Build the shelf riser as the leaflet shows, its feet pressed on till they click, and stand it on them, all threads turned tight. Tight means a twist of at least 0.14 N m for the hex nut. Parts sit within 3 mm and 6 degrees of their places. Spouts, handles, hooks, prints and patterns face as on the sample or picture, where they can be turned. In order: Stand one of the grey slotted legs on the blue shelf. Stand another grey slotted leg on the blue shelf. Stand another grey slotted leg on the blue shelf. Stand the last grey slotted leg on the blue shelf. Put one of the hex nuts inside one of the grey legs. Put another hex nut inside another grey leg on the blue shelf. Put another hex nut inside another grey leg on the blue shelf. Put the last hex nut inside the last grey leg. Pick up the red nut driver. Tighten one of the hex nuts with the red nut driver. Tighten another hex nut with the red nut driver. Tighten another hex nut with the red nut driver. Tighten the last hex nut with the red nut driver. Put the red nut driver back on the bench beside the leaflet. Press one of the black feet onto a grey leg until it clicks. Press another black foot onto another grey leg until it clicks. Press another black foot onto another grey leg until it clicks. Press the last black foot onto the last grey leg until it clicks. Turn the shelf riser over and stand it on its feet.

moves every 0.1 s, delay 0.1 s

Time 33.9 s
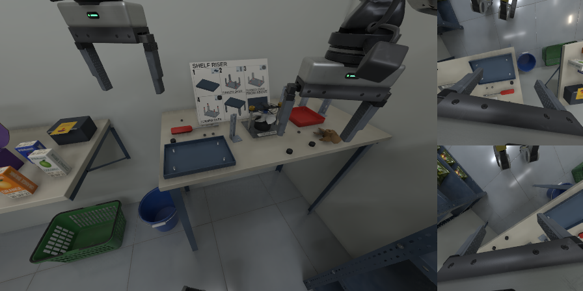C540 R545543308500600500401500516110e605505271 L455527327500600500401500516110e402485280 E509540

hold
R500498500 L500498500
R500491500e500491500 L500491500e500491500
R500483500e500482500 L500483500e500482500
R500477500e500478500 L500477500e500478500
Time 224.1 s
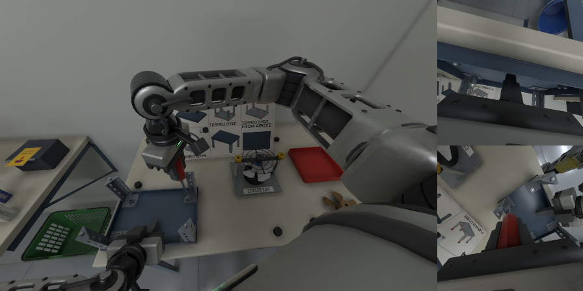C546 R473582305500600500451500413029e540534330 L450622286495570572400500493000e386560236 E474546

R500502501500550500500
R500502501500553500500
R500502501500554500500e500499500
R500502500500554500500
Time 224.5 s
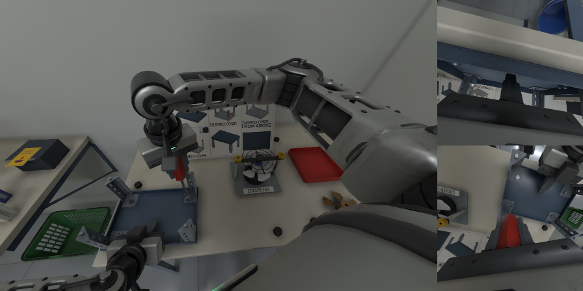C546 R473582305500600500407500464029e540534330 L450622286495570572400500493000e386560236 E474546

R500502501500554500500
R500502501500554500500
R500502501500554500500
R500502500500554500500
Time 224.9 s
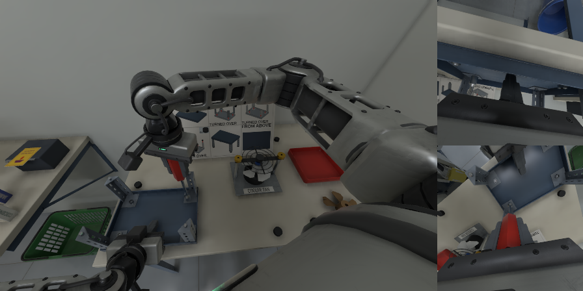C546 R473582305500600500415500553029e540534330 L450622286495570572400500493000e386560236 E474546

R499502500500554500500
R499502501500553500500
R500502501500553500500
R500502501500554500500
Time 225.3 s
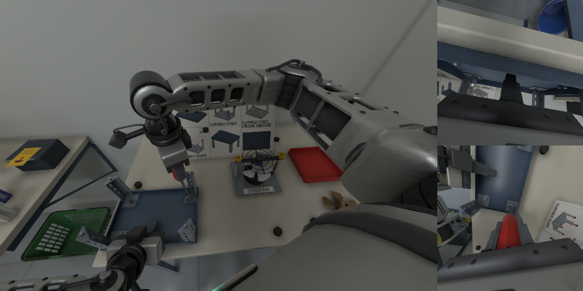C546 R473582305500600500470500595029e540535330 L450622286495570572400500493000e386560236 E474546

R500502501500554500500
R500502500500553500500e500499500
R500502500500553500500
R500502501500554500500
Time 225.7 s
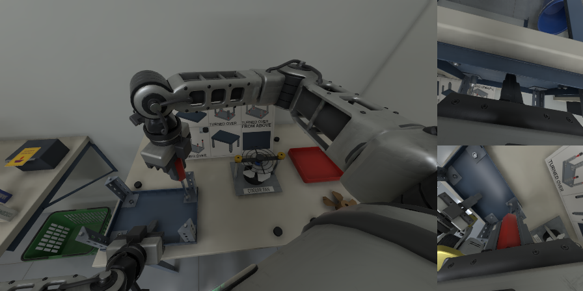C546 R473582305500600500558500582029e540535330 L450621286495570572400500493000e386560236 E474546

R500502501500554500500
R500502500500553500500
R500502500501553500500
R500502501500553500500
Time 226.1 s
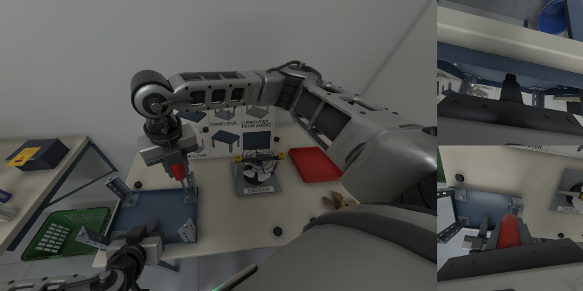C546 R473582305500600500597500524029e540536330 L450621286495570572400500493000e386560236 E474546

R500502501500553500500
R499502501500554500500
R499502501500552499500
R500502501500544500500
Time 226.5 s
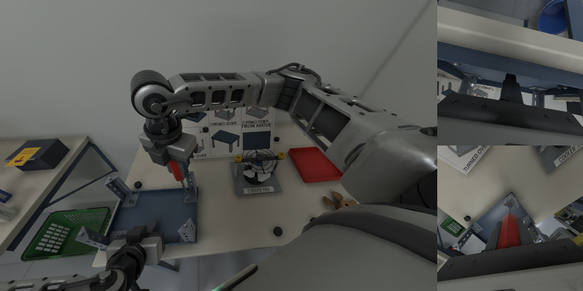C546 R473582305500600499585500447029e540537330 L450621286495570572400500493000e386560236 E474546

R500502500501534500500
R500502500500519500500
R500502501500506500500
R500502501500501500500
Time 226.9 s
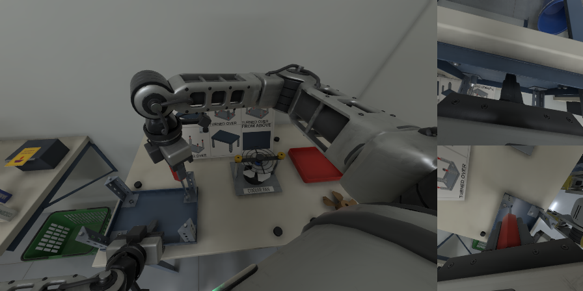C546 R473582305500600500563500422029e540537330 L450621286495570572400500493000e386560236 E474546

hold
R500502501500500500517
hold
hold
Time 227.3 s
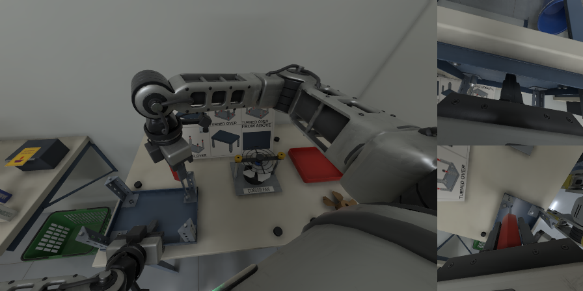C546 R473583306500600500563500422046e540538330 L450621286495570572400500493000e386560236 E474546

hold
R499500500501497500500
R499500500501484500500
R500500500500470500500
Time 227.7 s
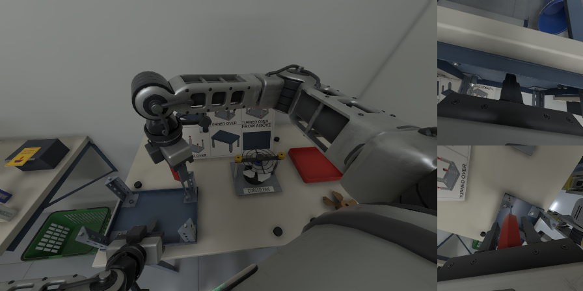C546 R473583305500600500575500434046e540537330 L450621286495570572400500493000e386560236 E474546

R500501500500459500500
R500501500500452500500
R500500500500449499500
R500500501500448499500
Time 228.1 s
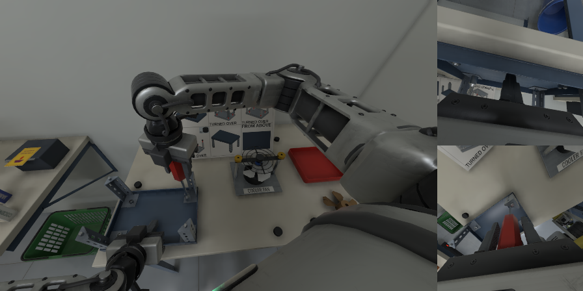C546 R473583305500600500600500491046e540537330 L450621286495570572400500493000e386560236 E474546

R499500500500448500500
R499500500500449500500
R500500500500449500500
R500500501500449500500
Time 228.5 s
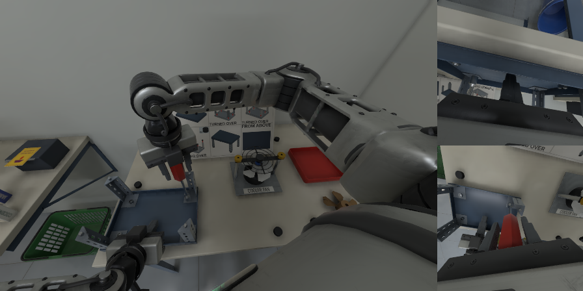C546 R473583305500600500577500564046e540536330 L450621286495570572400500493000e386560236 E474546

R500500501500448500500
R500500500500448500500
R500500500500449500500
R500501501500449500500
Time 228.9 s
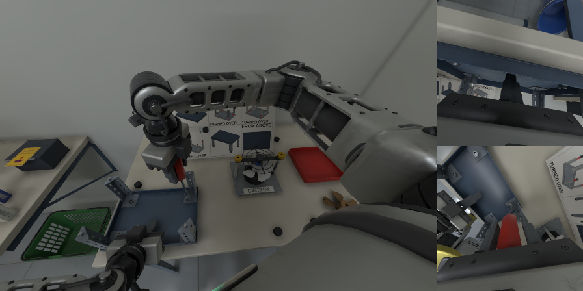C546 R473583305500600500509500600046e540536330 L450621286495570572400500493000e386560236 E474546

R500501501500449500500
R499500500500449500500
R499500500500448500500
R500500500500448500500
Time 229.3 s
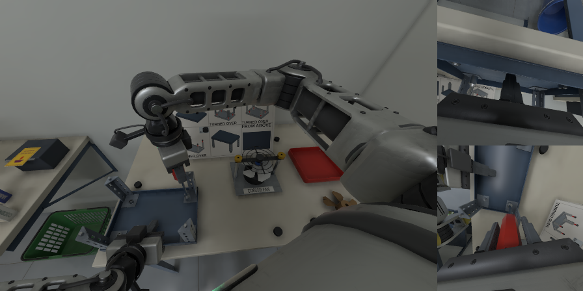C546 R473583305500600500428500570046e540535330 L450621286495570572400500493000e386560236 E474546

R500500500500449500500
R500500500500449500500
R499501501500448500500
R500501501500448499500
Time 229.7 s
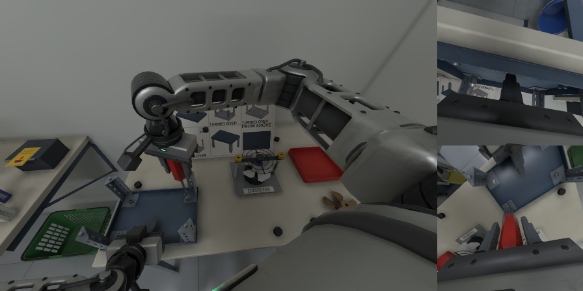C546 R473583306500600500400500498046e540535330 L450621286495570572400500493000e386560236 E474546

R500500500500449499500
R499500500500449500500
R499500500500449500500
R500500500500450500500e500496500
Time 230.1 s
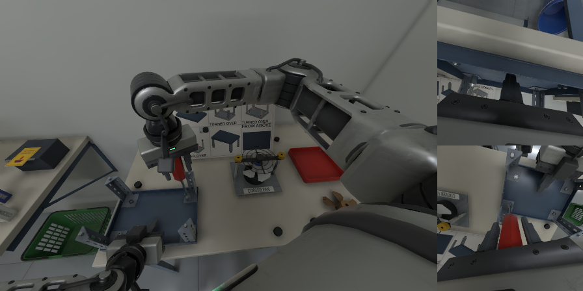C546 R473583305500600500430500428046e540534330 L450622286495570572400500493000e386560236 E474546

R500500500500457500500
R500500501500467500500
R500501501500482500500
R500500500500494500500
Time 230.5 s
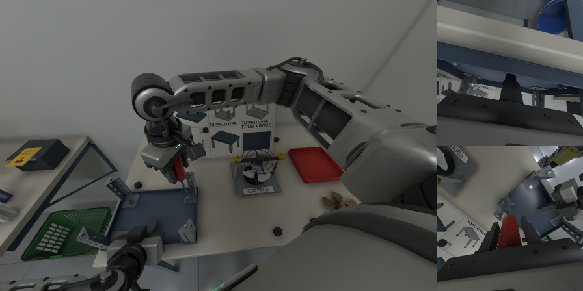C546 R473583306500600500464500407046e540534330 L450622286495570572400500493000e386560236 E474546

R500500500
hold
R500500500500501500460
R500500500500501500460
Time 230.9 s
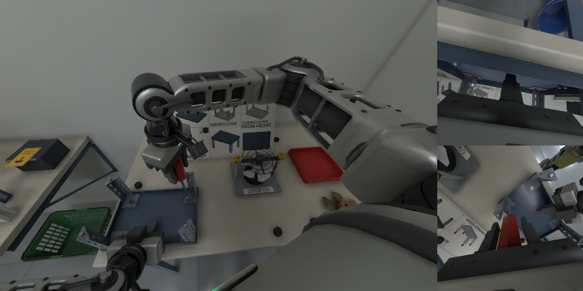C546 R473583305500600500464500407028e540534330 L450622286495570572400500493000e386560236 E474546

R500500501500500500462
hold
R499500501500503500500
R499500500500515500500
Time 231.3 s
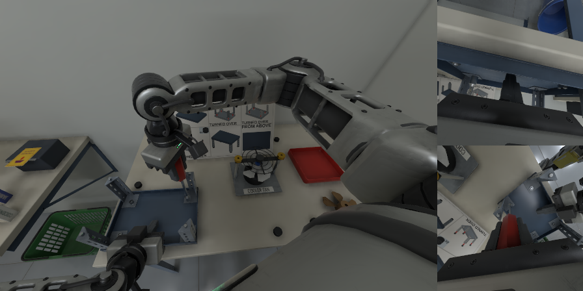C546 R473583305500600500460500408029e541534330 L450622286495570572400500493000e386560236 E474546

R500501500500530500500
R500501500500541500500
R500500500500548500500
R499500501500551500500
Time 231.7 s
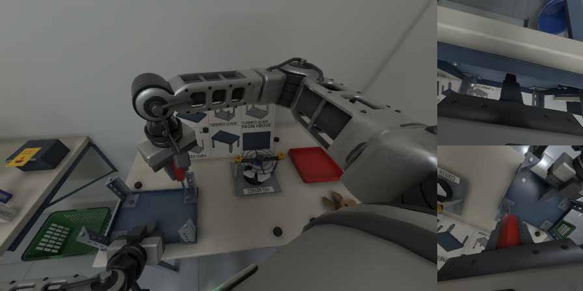C546 R473583305500600500418500443029e540534330 L450622286495570572400500493000e386560236 E474546

R500500501500551500500
R500501501500552500500
R500501500500552500500
R499501500500551500500e499499500
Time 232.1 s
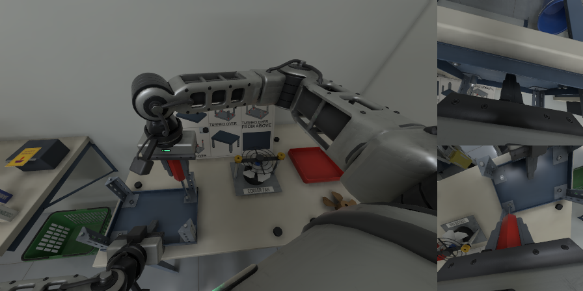C546 R473583305500600500404500528029e540535330 L450622286495570572400500493000e386560236 E474546

R499501500500551500500
R500501501500552500500
R500501501500552500500
R500501501500551500500
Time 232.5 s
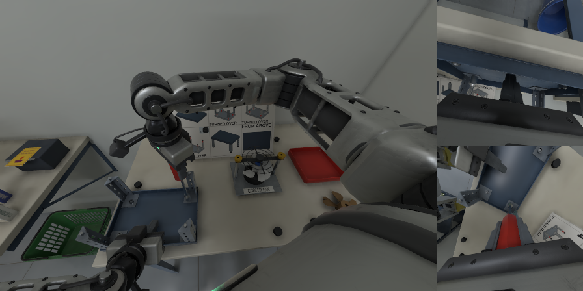C546 R473583305500600500444500583029e540535330 L450622286495570572400500493000e386560236 E474546

R500501500500551500500
R500501500501552500500
R500501500500552500500
R500501501500551500500
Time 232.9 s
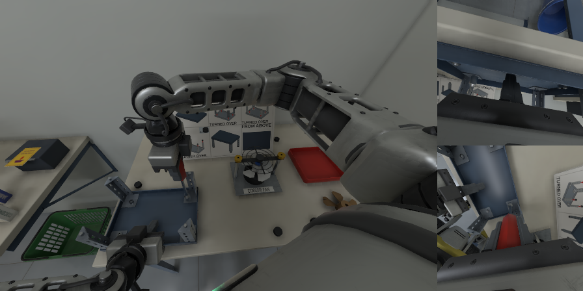C546 R473583305500600500528500596029e540536330 L450622286495570572400500493000e386560236 E474546

R499501501500551500500
R499501501500552500500
R500501500500552500500e500498500
R500500500500551500500
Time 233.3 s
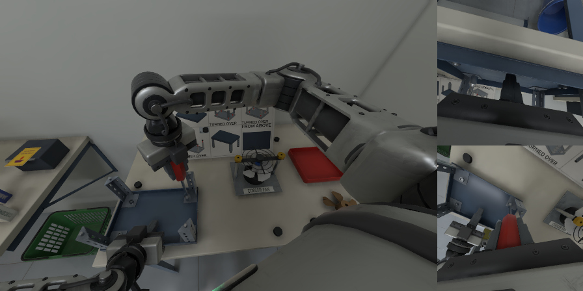C546 R473583305500600500583500556029e540536330 L450622286495570572400500493000e386560236 E474546

R500501501500551500500
R499501501500552500500
R499501501500552500500
R500500500500551500500
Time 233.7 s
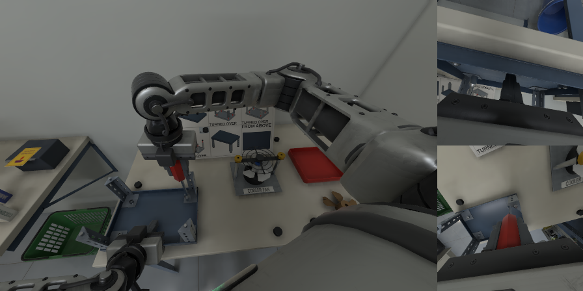C546 R473583305500600500596500471029e540537330 L450622286495570572400500493000e386560236 E474546

R500500500500550500500
R500500501500543500500
R499500501500533499500
R499500500500518499500
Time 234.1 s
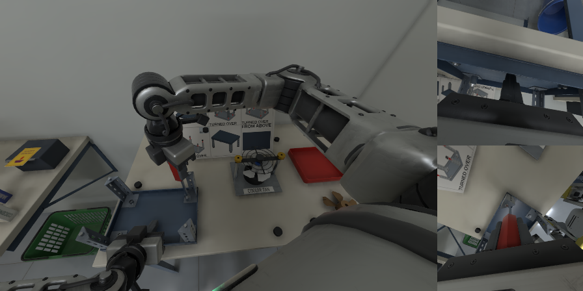C546 R473583305500600500564500423029e540538330 L450622286495570572400500493000e386560236 E474546

R500500500501506500500
hold
R500501501500500500500
hold
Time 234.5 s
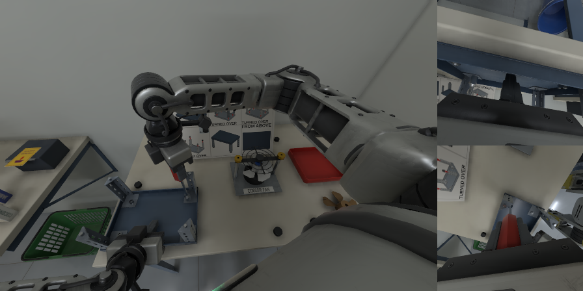C546 R473583305500600500563500422029e540538330 L450622286495570572400500493000e386560236 E474546

R500500501500500500517
hold
hold
hold
R499501500500497500500
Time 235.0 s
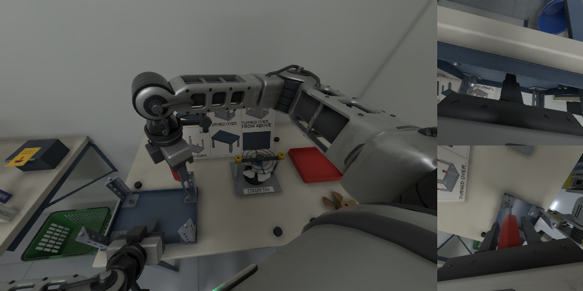C546 R473583306500600500562500422046e540538330 L450622286495570572400500493000e386560236 E474546

R499501500500484500500
R500500500500470500500
R500500500500459500500
R500500500500452500500
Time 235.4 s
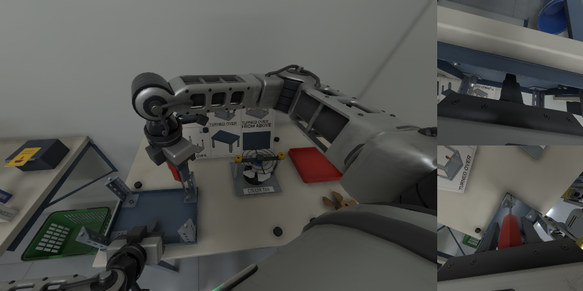C546 R473583305500600500589500454046e540537330 L450622286495570572400500493000e386560236 E474546

R500500500500449500500
R500500500500449500500
R500500501500449500500
R500500501501448500500
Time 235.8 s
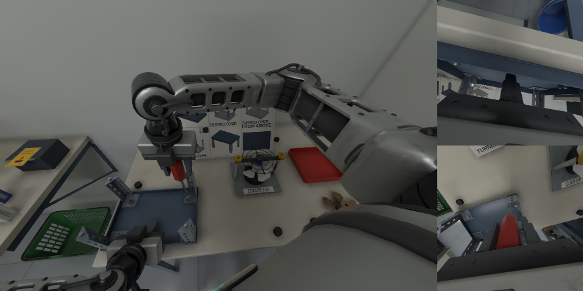C546 R473583305500600500598500520046e540537330 L450622286495570572400500493000e386560236 E474546

R499500500501448500500
R499500500500449500500
R500500501500449500500
R500501501500448500500
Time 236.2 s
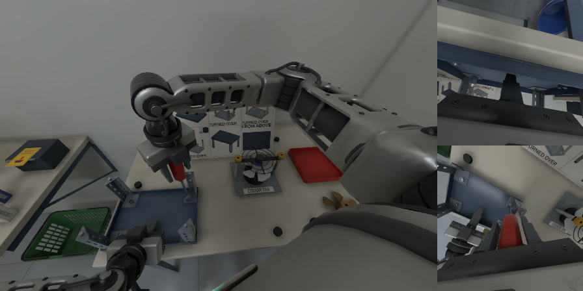C546 R473583305500600500555500583046e540536330 L450622286495570572400500493000e386560236 E474546

R500501500500448500500
R500500500500449500500
R500500500500449500500
R499500500500449500500
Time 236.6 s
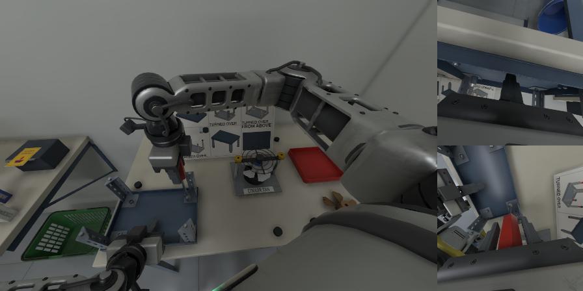C546 R473583305500600500470500595046e540535330 L450622286495570572400500493000e386560236 E474546

R499500500500449500500
R500500501500448500500
R500501501500448500500
R500501500500449500500
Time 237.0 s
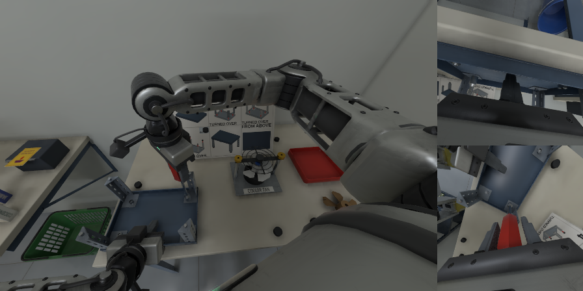C546 R473583306500600500416500554046e541535330 L450622286495570572400500493000e386560236 E474546

R500500500500449500500
R500500500500448500500
R500500501500448500500
R499500501500449500500
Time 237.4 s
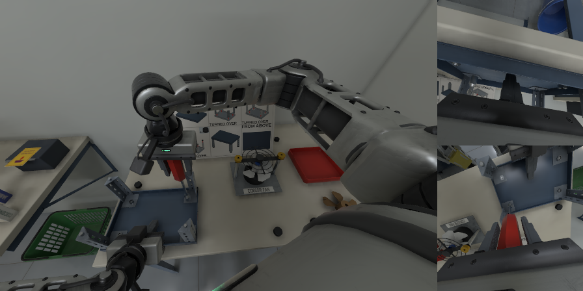C546 R473583305500600500402500479046e541535330 L450622286495570572400500493000e386560236 E474546

R499500500501449500500
R500500500501450500500
R500500500500457499500
R500500500500467499500
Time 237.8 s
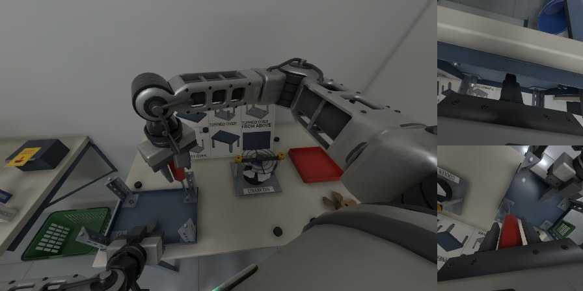C546 R473583305500600500444500417046e540534330 L450622286495570572400500493000e386560236 E474546

R500500500500482500500
hold
hold
R499501501500500500460
